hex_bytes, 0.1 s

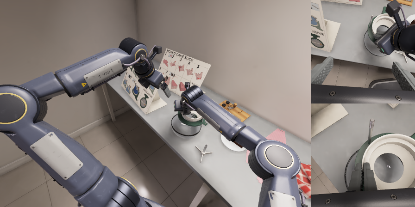R 147 554 557, 0 87 50, 100 -2 5, 3. L 11 366 504, 35 87 35, 71 0 -71, 110. Base. Head 35 42. Camera 723, 0 67 74, 100 0 0

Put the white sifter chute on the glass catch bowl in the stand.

7F97FB81B800800800FFF800800800800800800000800800800800800
